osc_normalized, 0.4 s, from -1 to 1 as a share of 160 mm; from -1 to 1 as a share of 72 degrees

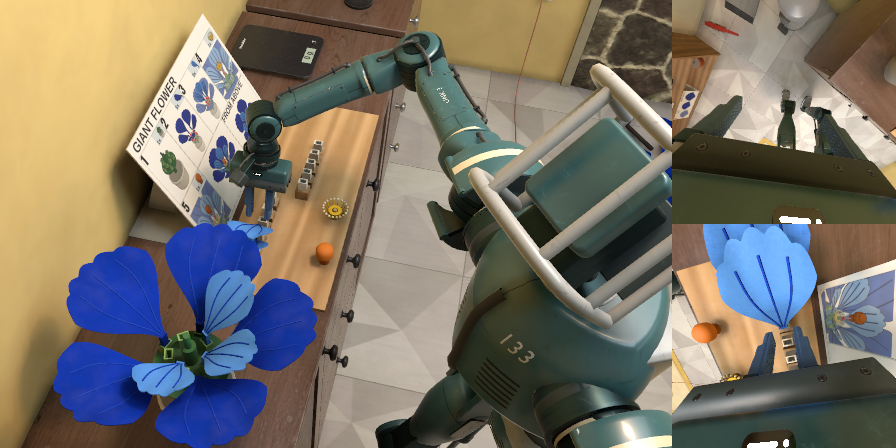R 358 -509 93, 10 19 -98, 91 -42 1, 26. L 407 235 298, 0 0 -100, 0 -100 0, 110. Base. Camera 467 447 1242, -17 -61 -78, -98 21 5

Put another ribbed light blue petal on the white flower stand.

[0.006, 0.004, -0.204, 0.006, 0.004, -0.007, 0.52, 0.000, 0.000, 0.000, 0.000, 0.000, 0.000, -1.00, 0.000, 0.000, 0.000]
